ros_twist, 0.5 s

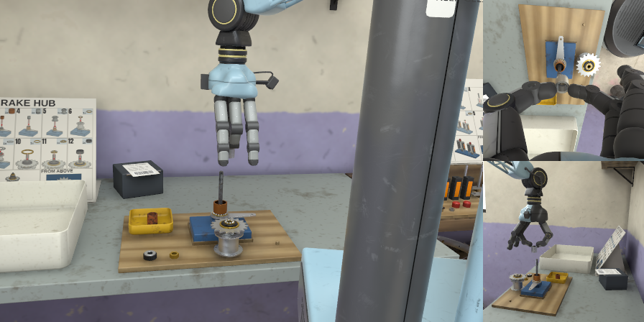R 608 369 226, -1 0 -100, -96 -29 1, 16, tips 0 -23 158, 30 96 176, 0 17 160, -30 95 176. Camera -309 280 453, 96 6 -27, 8 -100 4

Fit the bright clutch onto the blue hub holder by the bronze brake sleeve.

twist: {linear: {x: 0.005, y: 0.024, z: 0.002}, angular: {x: 0.00, y: 0.00, z: 0.00}}
gripper: {position: 0.001}
thumb: {thumb_x: 0.000, thumb_y: 0.000, thumb_z: 0.000}
index: {index_x: 0.000, index_y: 0.000, index_z: 0.000}
middle: {middle_x: 0.000, middle_y: 0.000, middle_z: 0.000}
ring: {ring_x: 0.000, ring_y: 0.000, ring_z: 0.000}
